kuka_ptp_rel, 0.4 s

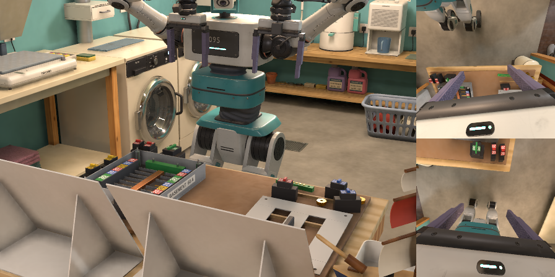R joints 125 17 -83 104 -53 97 -88, 304 -16 311, 0 0 -100, 0 -100 0, 128. L joints 3 126 21 112 -47 91 -139, 339 341 321, 5 -3 -100, -18 98 -4, 128. Torso joints 344. Base. Camera 2000 1097 749, -80 -49 -34, -52 86 -1

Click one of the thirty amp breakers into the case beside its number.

R: PTP_REL {A1 -0.02, A2 0.03, A3 -0.01, A4 0.06, A5 -0.02, A6 -0.04, A7 0.02}
L: PTP_REL {A1 14.86, A2 -9.29, A3 -16.44, A4 1.22, A5 -6.17, A6 1.68, A7 2.05}
